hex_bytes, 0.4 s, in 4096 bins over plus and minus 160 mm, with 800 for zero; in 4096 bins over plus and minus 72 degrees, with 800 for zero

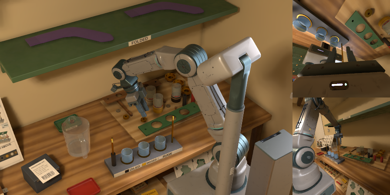R -19 1149 1429, 41 91 -10, 26 0 97, 32. Base. Camera 1328, -1 60 80, 100 1 0

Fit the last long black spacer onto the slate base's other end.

6F5C2C9B48638018D5B56800800800
